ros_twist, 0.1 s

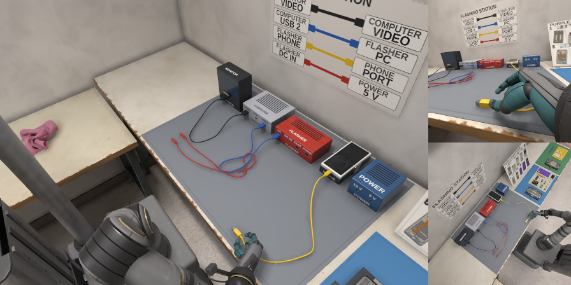R 300 -149 35, 24 81 -54, 96 -13 24, 8, tips 13 25 104, 13 54 105, 6 36 62. Base. Camera 82 -457 796, 35 62 -70, 81 -58 -11

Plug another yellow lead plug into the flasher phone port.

twist: {linear: {x: 0.019, y: 0.036, z: -0.065}, angular: {x: 0.02, y: -0.03, z: 0.09}}
gripper: {position: 0.014}
thumb: {thumb_x: 0.000, thumb_y: 0.000, thumb_z: 0.000}
index: {index_x: 0.000, index_y: 0.000, index_z: 0.000}
middle: {middle_x: 0.000, middle_y: 0.000, middle_z: 0.000}
cmd_vel: {linear: {x: 0.000, y: 0.000}, angular: {z: 0.00}}
